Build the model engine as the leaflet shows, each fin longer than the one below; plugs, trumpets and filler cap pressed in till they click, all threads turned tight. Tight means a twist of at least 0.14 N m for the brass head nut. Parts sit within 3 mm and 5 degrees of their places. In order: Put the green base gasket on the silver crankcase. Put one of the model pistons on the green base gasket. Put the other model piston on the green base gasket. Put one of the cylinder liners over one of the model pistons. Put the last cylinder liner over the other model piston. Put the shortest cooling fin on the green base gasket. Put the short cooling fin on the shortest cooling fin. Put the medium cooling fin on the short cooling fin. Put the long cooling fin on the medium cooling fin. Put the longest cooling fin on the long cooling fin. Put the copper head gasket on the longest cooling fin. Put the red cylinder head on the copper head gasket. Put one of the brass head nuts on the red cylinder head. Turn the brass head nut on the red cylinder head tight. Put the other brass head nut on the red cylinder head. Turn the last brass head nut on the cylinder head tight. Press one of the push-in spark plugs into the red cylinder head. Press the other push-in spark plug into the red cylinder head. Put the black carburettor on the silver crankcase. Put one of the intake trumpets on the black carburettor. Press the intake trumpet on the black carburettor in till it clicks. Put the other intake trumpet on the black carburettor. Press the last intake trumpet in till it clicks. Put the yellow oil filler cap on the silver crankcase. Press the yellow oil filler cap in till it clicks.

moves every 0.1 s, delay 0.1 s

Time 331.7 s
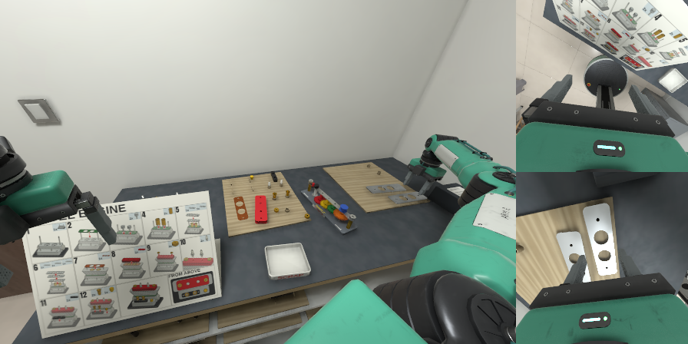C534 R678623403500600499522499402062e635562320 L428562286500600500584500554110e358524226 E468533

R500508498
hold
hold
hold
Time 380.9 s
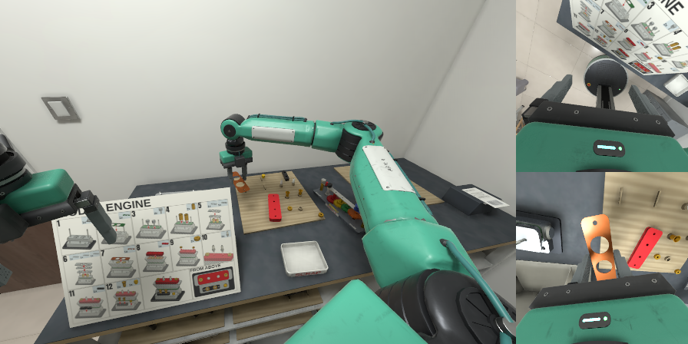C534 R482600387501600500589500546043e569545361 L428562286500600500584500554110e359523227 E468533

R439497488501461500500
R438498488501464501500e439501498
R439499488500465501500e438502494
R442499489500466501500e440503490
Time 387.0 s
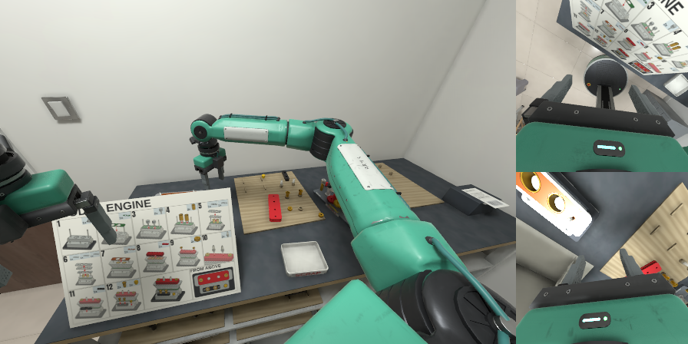C534 R461599380500600501550499587066e556545362 L428562285500600500584500554110e359524226 E468533

R562504505499535500500e555503491
R561506504499532500500
R560509504499526499500
R558513504500525499500
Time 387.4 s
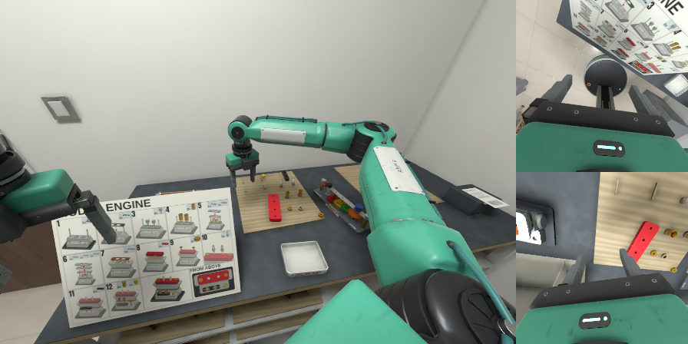C534 R491601383500600500589500545066e582547358 L428562285500600500584500554110e359523227 E468533

R556517504500529500500
R548524503499526500500
R533532502500515500500e523510488
R518535501500506499500
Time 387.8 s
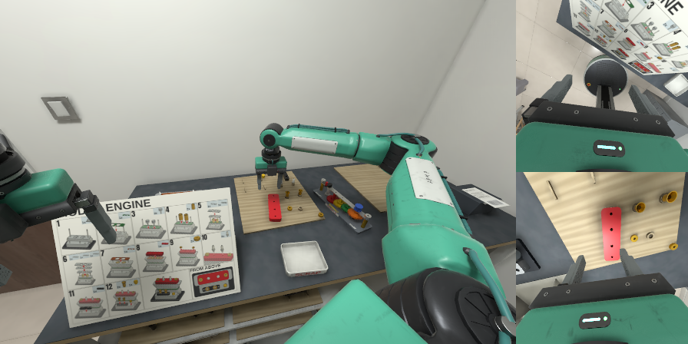C534 R515609386499600500600501506066e602553350 L428561286500600500584500554110e359523227 E468533

R506531500500502499500
R501525499
R500516499
R500508499
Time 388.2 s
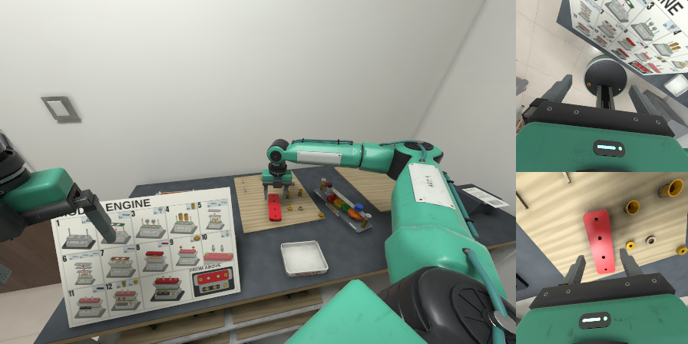C534 R520623386500600500600500500066e605556348 L428561286500600500584500554110e359523227 E468533

hold
hold
hold
hold
hold
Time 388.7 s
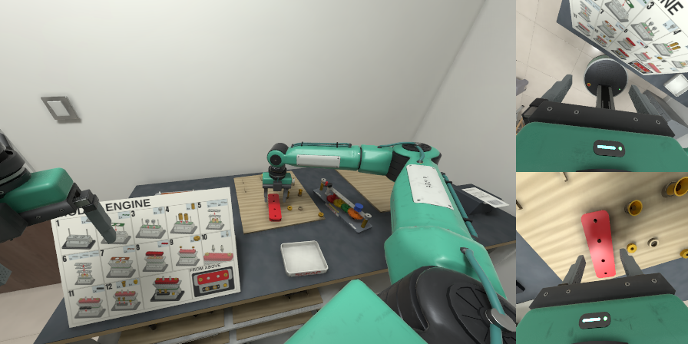C534 R520625386500600500600500500066e605557348 L428561286500600500584500554110e359523227 E468533

R498498498
hold
hold
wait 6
R500506499
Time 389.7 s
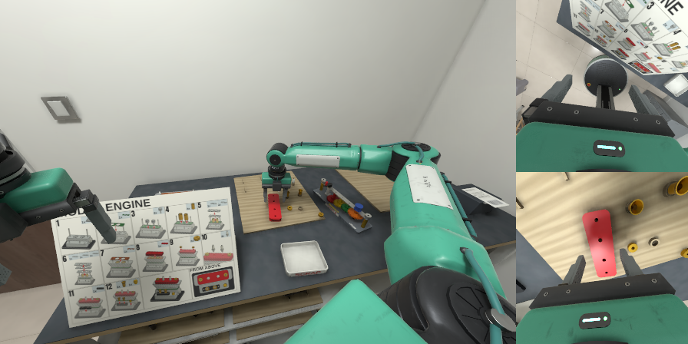C534 R519625386500600500600500501066e605557349 L428561286500600500584500554110e359523227 E468533

R500512499
R500514499
R500513499
R500511499
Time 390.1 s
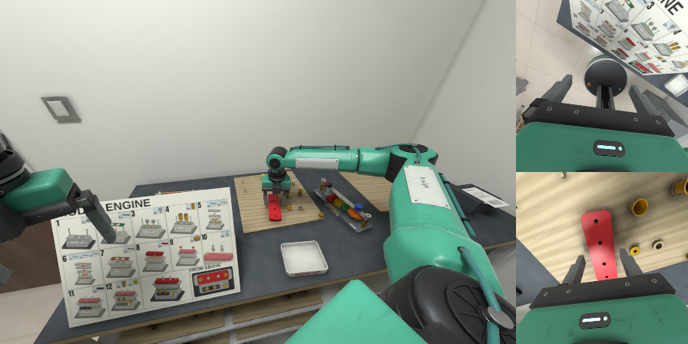C534 R519630386500600500600500501066e604558349 L428561286500600500584500554110e359523227 E468533

R500508499
R500505499
hold
hold
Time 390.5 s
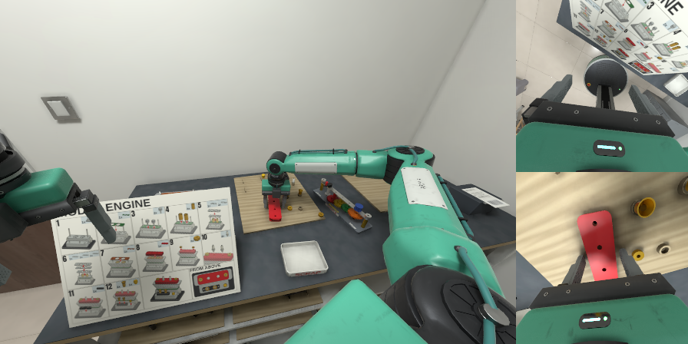C534 R520634386500600500600500501066e604560349 L428561286500600500584500554110e359523227 E468533

R500498499500501501460
R500498499500501500460
R500499499501500500460
R499499499501499500490
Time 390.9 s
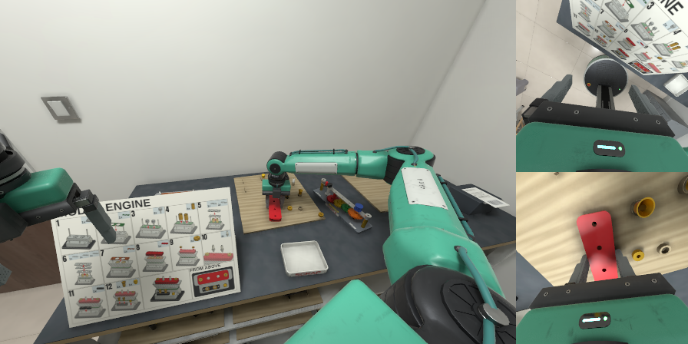C534 R520634386500600500600500500049e604560349 L428561286500600500584500554110e359523227 E468533

R500499499500500500490
R500499499500500500490
hold
hold
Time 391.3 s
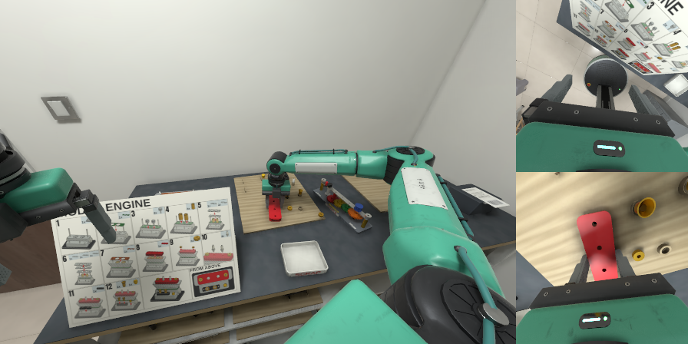C534 R519634386500600500600500500049e604560349 L428561286500600500584500554110e359523227 E468533

R500493499
R500486498
R500477498e499490500
R499469499
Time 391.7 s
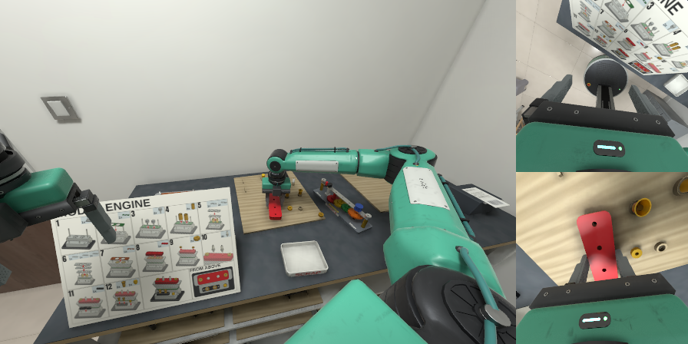C534 R520630386500600500600500500049e604559349 L428561286500600500584500554110e359523226 E468533

R494459498
R487453497500498500500
R471456496500487500500
R457463495500477500500
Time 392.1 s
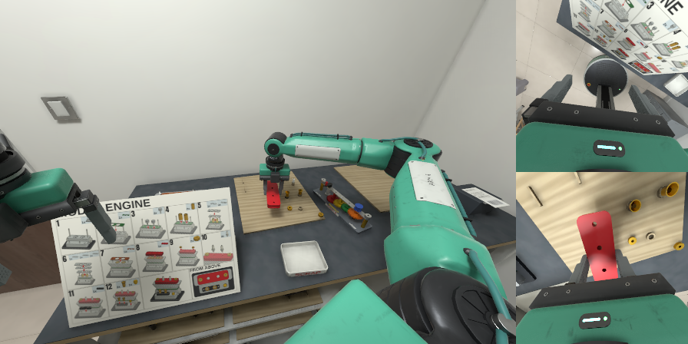C534 R515612386499600500600501504049e603554349 L428561286500600500584500554110e359523227 E468533

R449470495500475499500e454485520
R446476494500476500500e451484518
R443481493501477501500
R442486494501477501500
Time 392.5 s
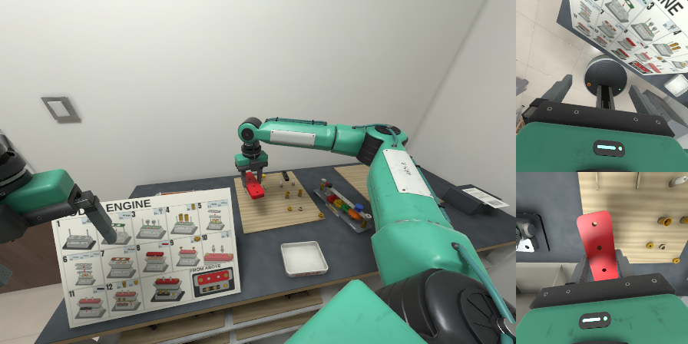C534 R493601383500600499591500541049e586547357 L428562286500600500584500554110e359523227 E468533

R441489494500472500500
R441492494500468500500e443495507
R441495493501468501500e441496504
R441496493501469501500e440500501
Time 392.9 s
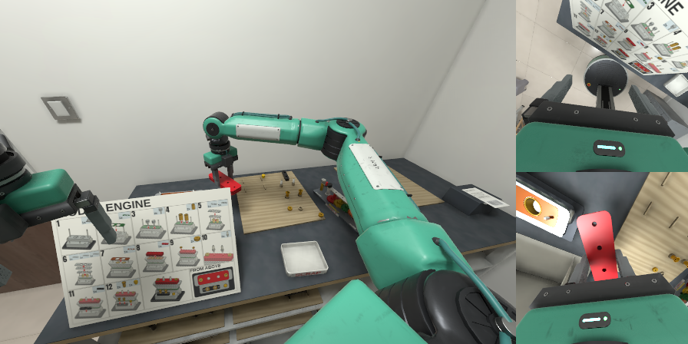C534 R466597381500600499565501576049e561545361 L428562285500600500584500554110e359523226 E468533

R442498494501471501500e440502497
R442499494501472501500e440504493
R443499495501473501500e440504489
R447498495501474501500e442504486
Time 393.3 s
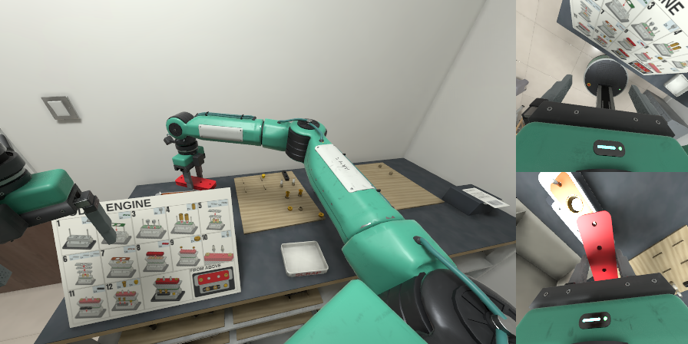C534 R440597378500600499525501597049e535545360 L428562285500600500584500554110e360523226 E468533

R458499496501475501500e454503485
R470500497501477501500
R476502498501486501500
R479504498
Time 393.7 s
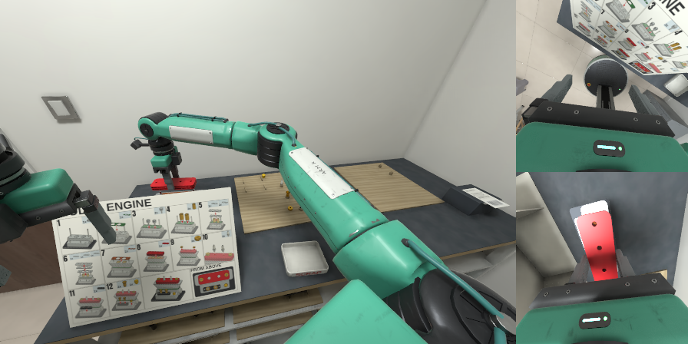C534 R422597377500600499489501599049e515546354 L429561285500600500584500554110e360523227 E468533

R487507499
R496507500
R501504500500500500500
hold
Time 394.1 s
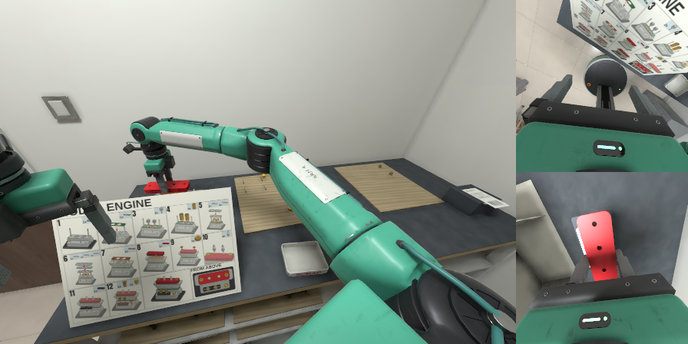C534 R417600376500600500488500599049e508548351 L429561285500600500584500554110e360523227 E468533

R502499499
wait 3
R503499500
hold
hold
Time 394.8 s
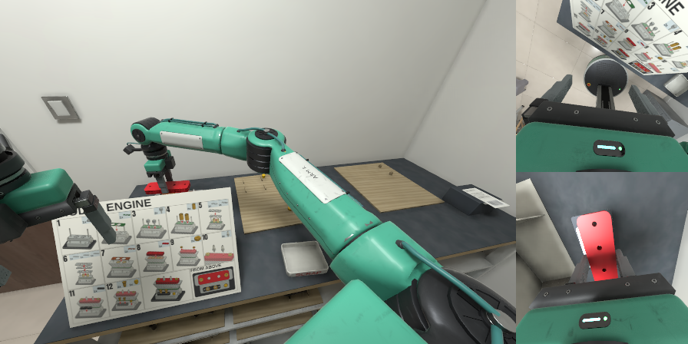C534 R417600376500600499488501599049e508548352 L429561285500600500584500554110e360523226 E468533

hold
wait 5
R506500500
R511501500501500500500
R513501500
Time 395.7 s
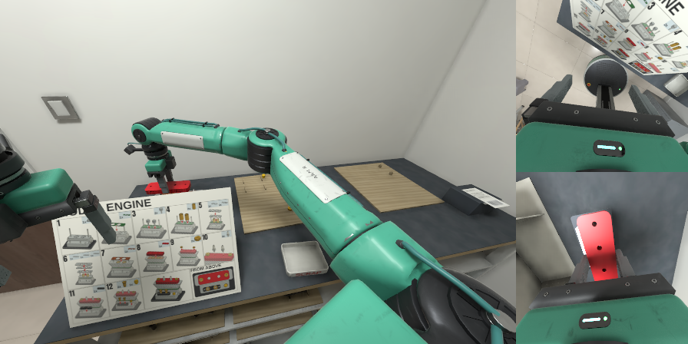C534 R418601377500600499488501599049e509549352 L429562285500600500584500554110e360523227 E468533

R513501500
R511502500500500499500
R508502499
R505503500
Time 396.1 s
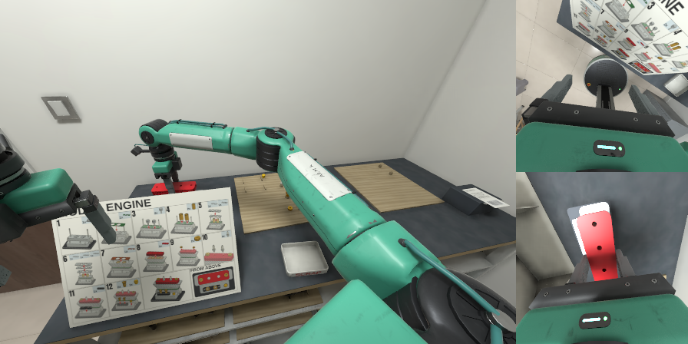C534 R423602377501600500488500599049e514549355 L429561285500600500584500554110e360523226 E468533

R502503500
R501502499
hold
hold
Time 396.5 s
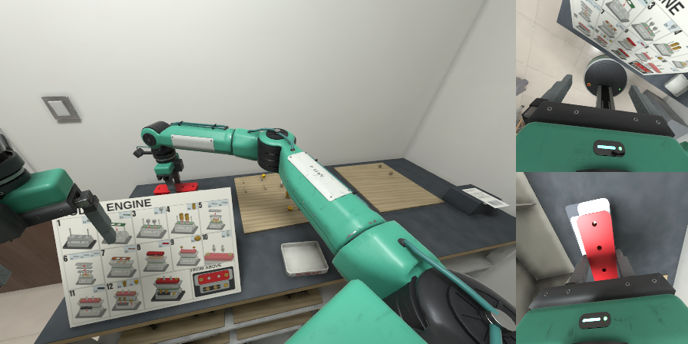C534 R424604377501600500488500599049e515550355 L429561285500600500584500554110e360523227 E468533

hold
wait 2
R501503499
R501507500e498503499
R502509500e497504500
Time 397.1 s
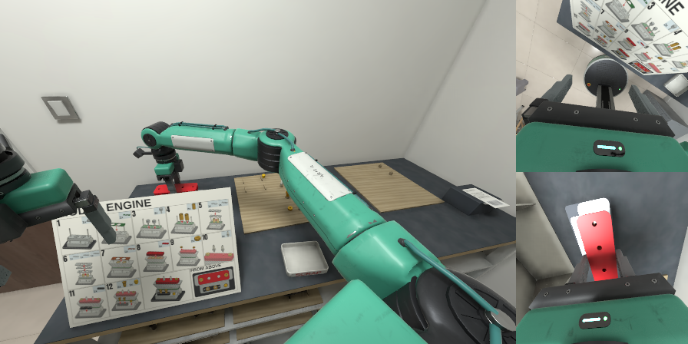C534 R424604377501600500488500599049e515550355 L429561285500600500584500554110e360523227 E468533

R502509500e497506500
R502511499e499508500
R501513499500500500500e498508500
R501514499e498508500
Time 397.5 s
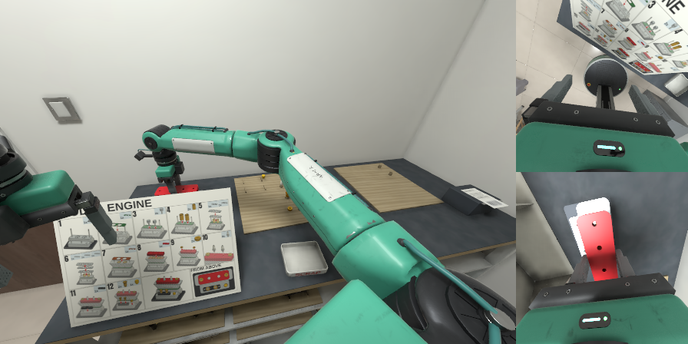C534 R424606378501600501488499599049e515551356 L428562286500600501584500554110e359524227 E468533

Re498508500
hold
hold
R502509500
R502504500
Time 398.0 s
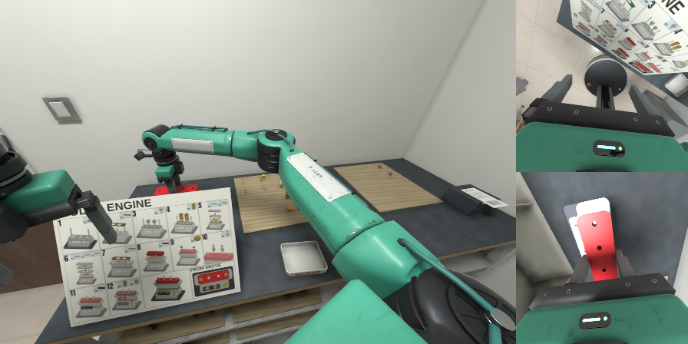C534 R423606378501600502488498599049e514551356 L428562286500600500584500554110e359524228 E468533

R502500499
R502497499
R502496499
hold
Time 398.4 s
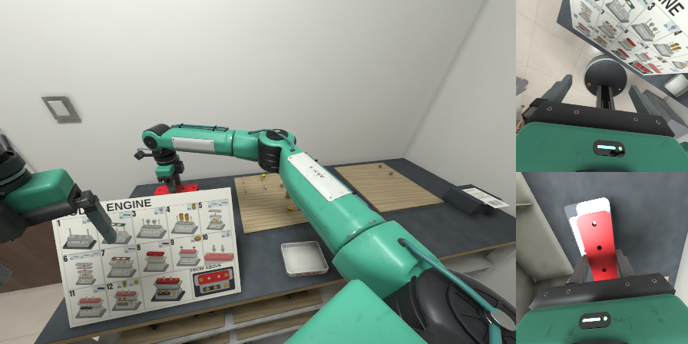C534 R424605377501600501488499599049e515550355 L428562286500600500584500554110e360523227 E468533

hold
hold
R501498500
hold
